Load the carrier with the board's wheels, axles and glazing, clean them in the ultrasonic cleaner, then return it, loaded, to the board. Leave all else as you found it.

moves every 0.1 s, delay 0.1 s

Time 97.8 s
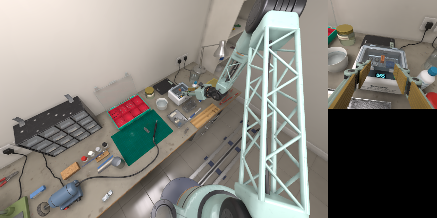C556 R552706443451562561578500563068e590537375

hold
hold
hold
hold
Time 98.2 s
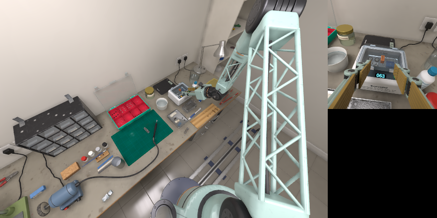C556 R552706443451562561578500563068e590537375

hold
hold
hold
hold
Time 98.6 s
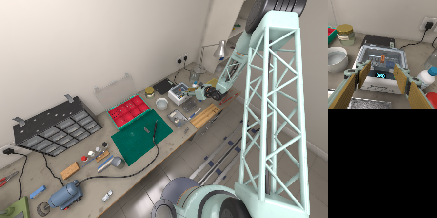C556 R552706443451562561578500563068e590537375

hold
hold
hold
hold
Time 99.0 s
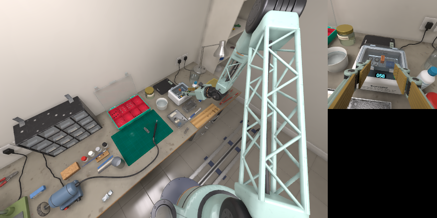C556 R552706443451562561578500563068e590537375

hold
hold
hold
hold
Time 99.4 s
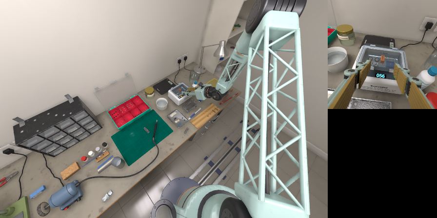C556 R552706443451562561578500563068e590537375

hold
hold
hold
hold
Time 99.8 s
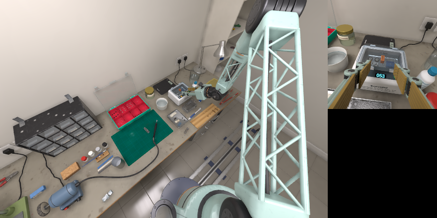C556 R552706443451562561578500563068e590537375

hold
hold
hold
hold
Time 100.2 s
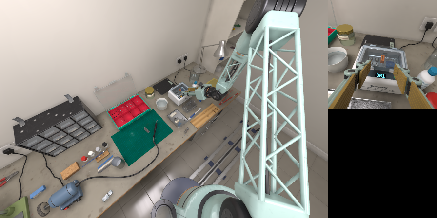C556 R552706443451562561578500563068e590537375

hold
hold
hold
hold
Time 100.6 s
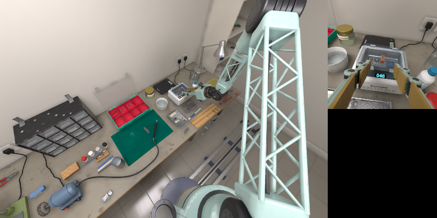C556 R552706443451562561578500563068e590537375

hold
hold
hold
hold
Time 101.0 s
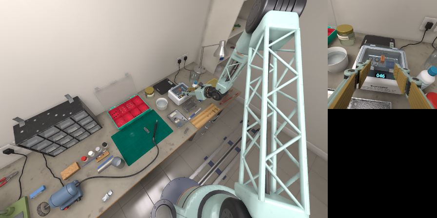C556 R552706443451562561578500563068e590537375

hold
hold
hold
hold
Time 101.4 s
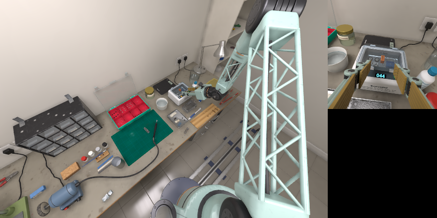C556 R552706443451562561578500563068e590537375

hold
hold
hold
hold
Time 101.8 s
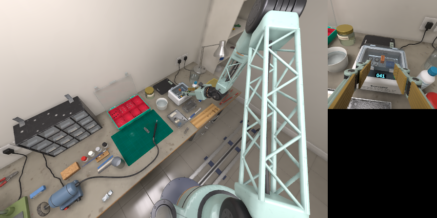C556 R552706443451562561578500563068e590537375

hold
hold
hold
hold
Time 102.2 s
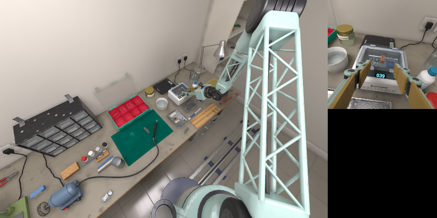C556 R552706443451562561578500563068e590537375

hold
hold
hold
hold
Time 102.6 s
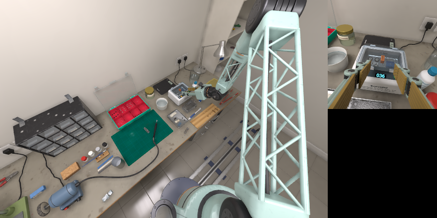C556 R552706443451562561578500563068e590537375

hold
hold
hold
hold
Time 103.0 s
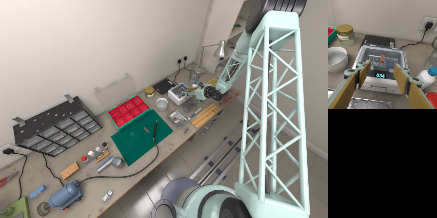C556 R552706443451562561578500563068e590537375

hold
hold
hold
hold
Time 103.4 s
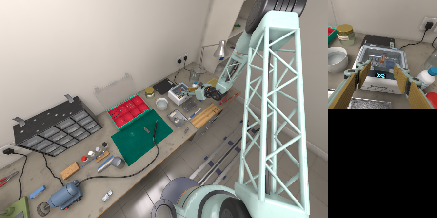C556 R552706443451562561578500563068e590537375

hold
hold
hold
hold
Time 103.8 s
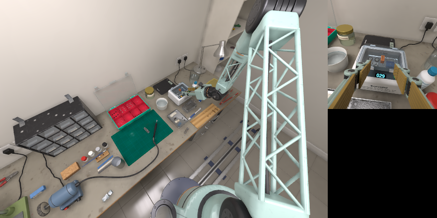C556 R552706443451562561578500563068e590537375

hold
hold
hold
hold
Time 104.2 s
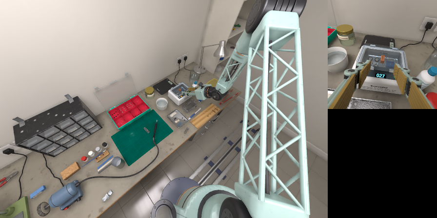C556 R552706443451562561578500563068e590537375

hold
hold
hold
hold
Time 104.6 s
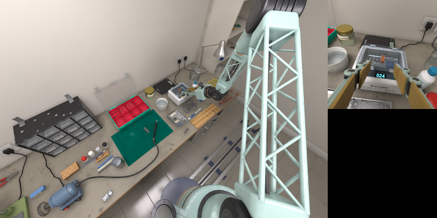C556 R552706443451562561578500563068e590537375

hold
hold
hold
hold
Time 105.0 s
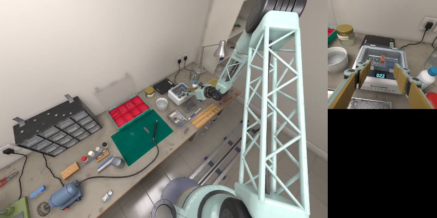C556 R552706443451562561578500563068e590537375

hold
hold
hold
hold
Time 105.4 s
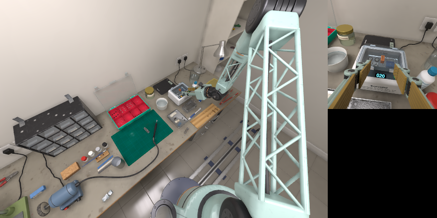C556 R552706443451562561578500563068e590537375

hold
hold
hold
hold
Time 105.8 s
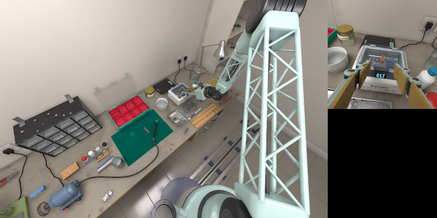C556 R552706443451562561578500563068e590537375

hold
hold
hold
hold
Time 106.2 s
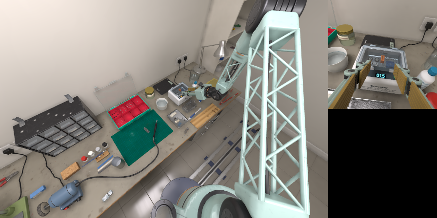C556 R552706443451562561578500563068e590537375

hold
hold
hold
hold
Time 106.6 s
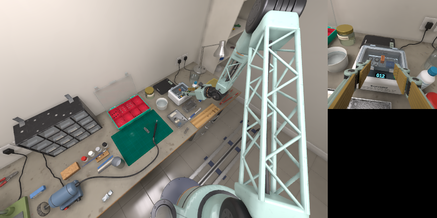C556 R552706443451562561578500563068e590537375

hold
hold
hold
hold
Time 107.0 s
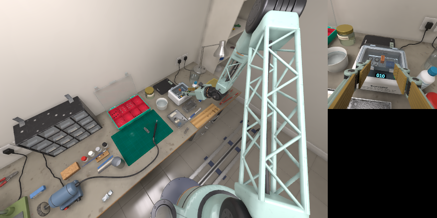C556 R552706443451562561578500563068e590537375

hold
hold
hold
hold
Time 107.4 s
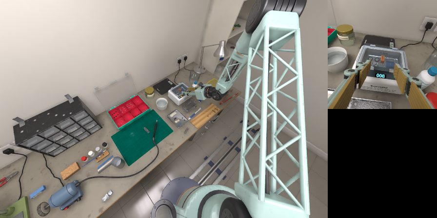C556 R552706443451562561578500563068e590537375

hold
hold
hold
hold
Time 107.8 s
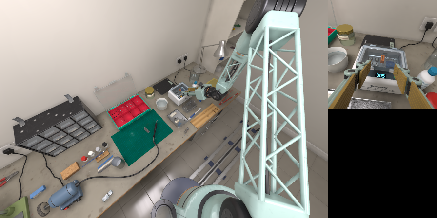C556 R552706443451562561578500563068e590537375

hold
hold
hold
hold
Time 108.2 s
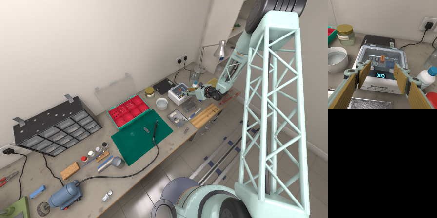C556 R552706443451562561578500563068e590537375

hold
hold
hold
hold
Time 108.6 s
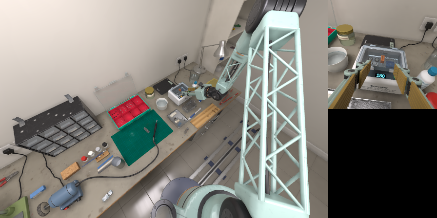C556 R552706443451562561578500563068e590537375

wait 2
R499502501
R498504502
R496507504
R496508504
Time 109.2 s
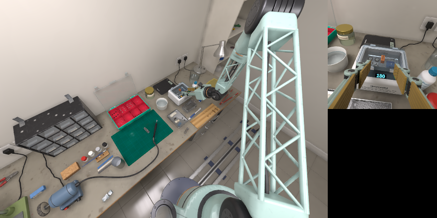C556 R551708444451562561578500563068e589538376

R497507504
R498504503
R499502502
hold
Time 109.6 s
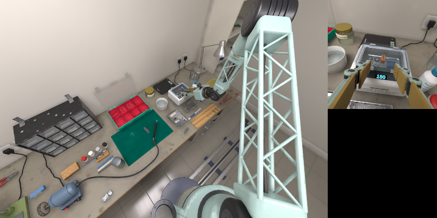C556 R550710445451562561578500563068e588541377

hold
R500500499500500500478
hold
R500500500
hold
